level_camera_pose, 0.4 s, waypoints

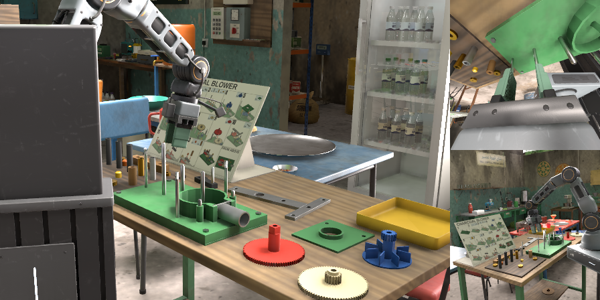R -121 320 1387, -20 97 -11, 45 -1 -89, 38. Base. Camera 474, 0 24 97, 100 -1 0
R470580597480597489545499411038 B500500500

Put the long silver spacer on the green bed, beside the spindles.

R453586631463591481545500411038
